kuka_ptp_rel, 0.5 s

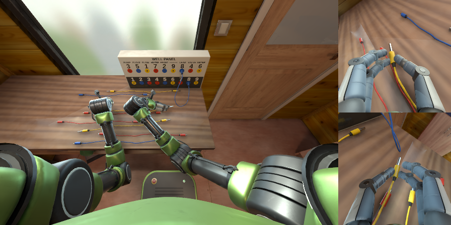R joints -48 28 92 -45 -96 151, 543 28 55, 25 -80 -55, -78 -50 38, 10, tips 0 -8 146, 12 24 147, -12 13 148. L joints 17 6 124 -4 -81 99, 541 471 55, 25 80 -55, 77 -51 -38, 9, tips 0 7 145, 12 -24 146, -12 -14 148. Torso joints 445. Base. Head 0 56. Camera 104 2 638, 55 0 -83, 0 -100 0

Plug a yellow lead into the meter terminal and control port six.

R: PTP_REL {A1 3.15, A2 -2.81, A3 14.63, A4 2.90, A5 -0.89, A6 -3.59}
R: GRIP(0.0)
L: PTP_REL {A1 -7.80, A2 -2.53, A3 5.64, A4 1.97, A5 -1.86, A6 -2.05}
L: GRIP(0.0)
